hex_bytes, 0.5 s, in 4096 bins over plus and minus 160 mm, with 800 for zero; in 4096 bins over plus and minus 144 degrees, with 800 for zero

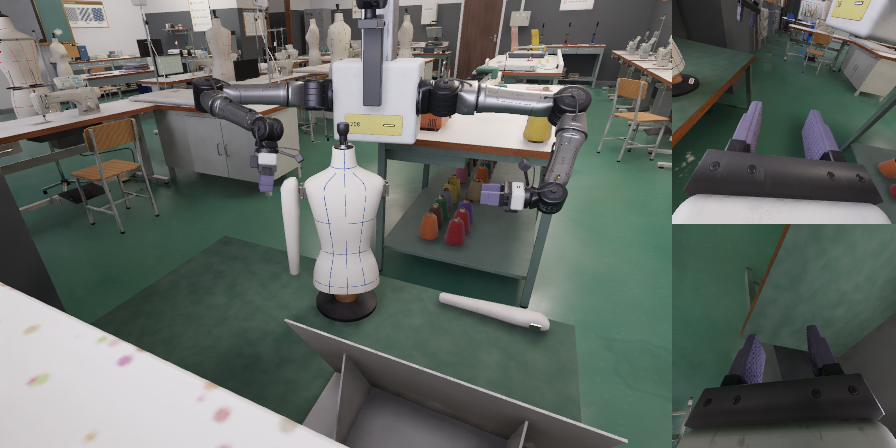R -230 433 1097, -10 96 -26, 26 -23 -94, 53. L 434 454 1047, -93 6 37, 37 0 93, 52. Base. Camera 647, -1 46 89, 100 3 0

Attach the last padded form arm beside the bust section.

8008008008008008006F187A52575681978F6A26867FC800800
